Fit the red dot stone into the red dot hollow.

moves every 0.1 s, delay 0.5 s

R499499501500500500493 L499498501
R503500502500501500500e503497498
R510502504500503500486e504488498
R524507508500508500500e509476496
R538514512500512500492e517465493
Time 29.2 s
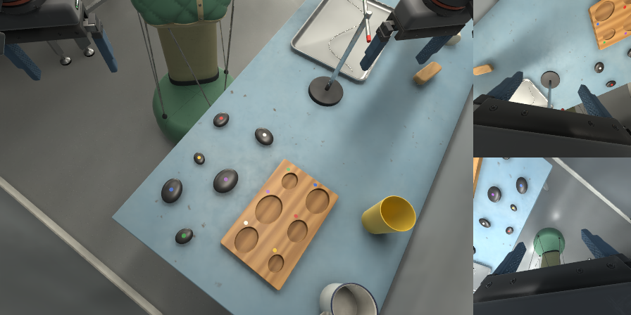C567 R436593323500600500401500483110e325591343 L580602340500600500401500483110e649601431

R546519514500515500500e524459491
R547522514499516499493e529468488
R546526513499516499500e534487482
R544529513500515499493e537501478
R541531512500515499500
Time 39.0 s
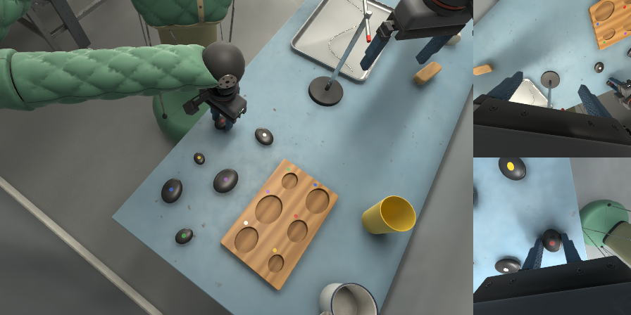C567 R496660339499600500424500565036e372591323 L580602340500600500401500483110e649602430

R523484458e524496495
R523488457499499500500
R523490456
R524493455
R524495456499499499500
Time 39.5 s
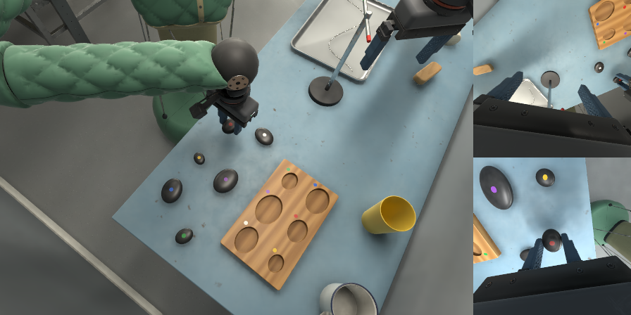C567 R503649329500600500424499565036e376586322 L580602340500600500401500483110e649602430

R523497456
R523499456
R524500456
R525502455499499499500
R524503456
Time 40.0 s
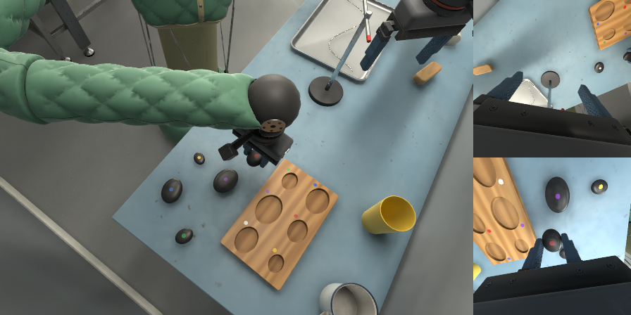C567 R517644304499600501423499564036e390585321 L580602340500600500401500483110e649601431

R521506460
R517507468
R511508479
R505507489499499500500
R501503496
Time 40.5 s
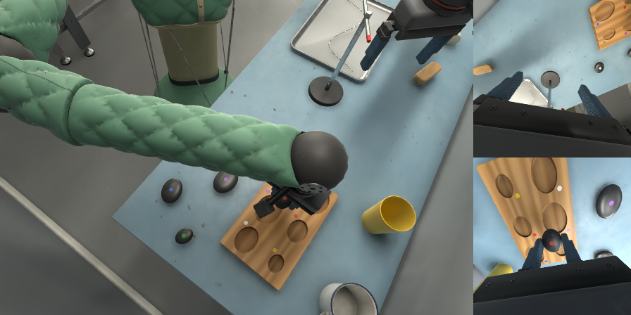C567 R532645280500600501422500563036e409587320 L580602340500600500401500483110e649601431

hold
hold
hold
hold
R499502501
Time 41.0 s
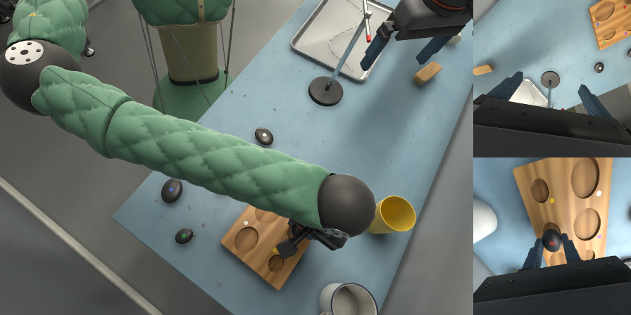C567 R539649268500600500422500562036e423591321 L580602340500600500401500483110e649601430

R499506501
R499509501499501500500
R499511501
R499510501
R499508501
R499504501
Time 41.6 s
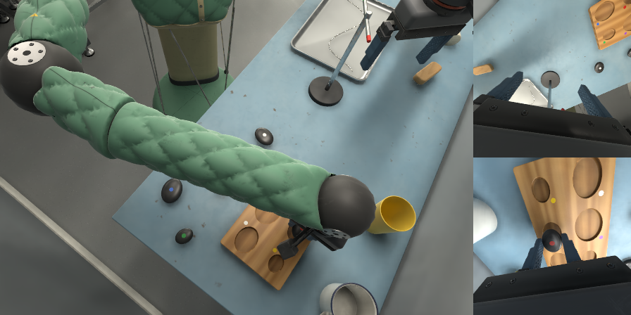C567 R540650268500600500422500562036e424592321 L580602340500600500401500483110e649601430

R499501501
R499499501
hold
hold
R499499501500500500523
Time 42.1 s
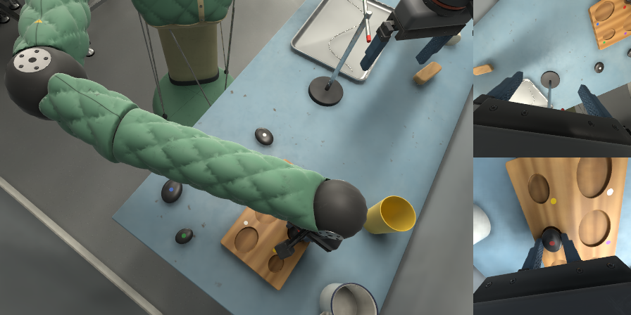C567 R540656267500600499422501563036e424594321 L580602340500600500401500483110e649601430

hold
hold
hold
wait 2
R499495501
R499490501
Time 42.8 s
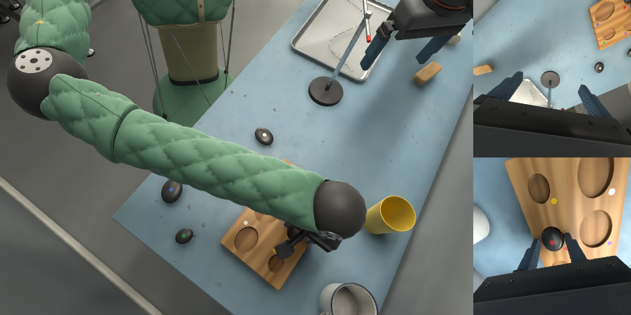C567 R540657267500600499422500563058e424595321 L580602340500600500401500483110e649601430

R499479501500500500517
R498467501
R498457501500500500534
R499450501e513478504
R499454501500500500528
R499466501
R499483501
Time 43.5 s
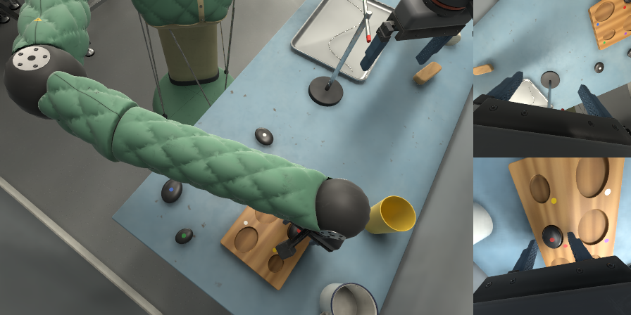C567 R540653267500600500422500563059e424593321 L580602340500600500401500483110e649601430

R499493501
hold
hold
R499498501
hold
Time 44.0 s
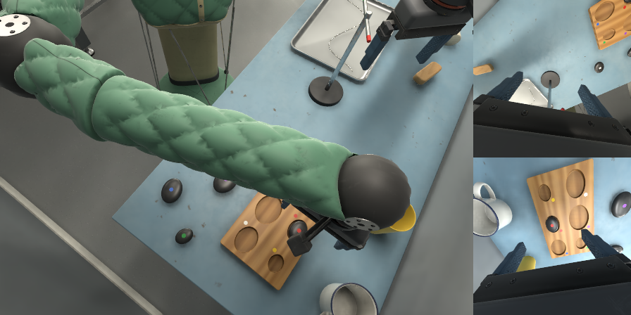C567 R540631267500600500422500563110e425581323 L580602341500600500401500483110e649601430

hold
hold
hold
hold
hold
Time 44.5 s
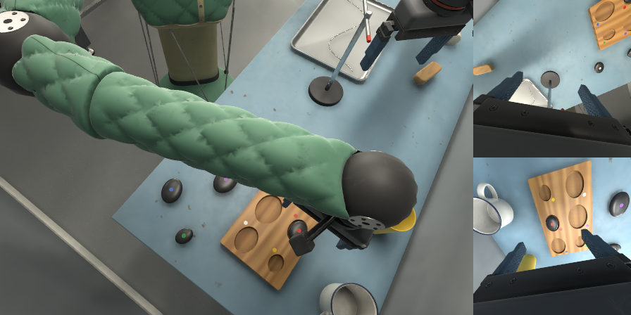C567 R540629267500600500422500563110e425580323 L580602340500600500401500483110e649601430

hold
hold
hold
hold
hold
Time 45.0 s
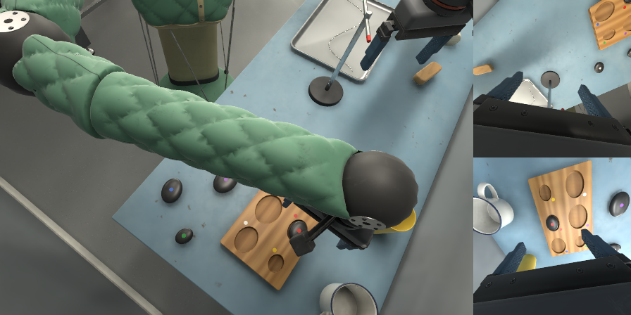C567 R540629267500600500422500563110e425580323 L580602340500600500401500483110e649601430

done
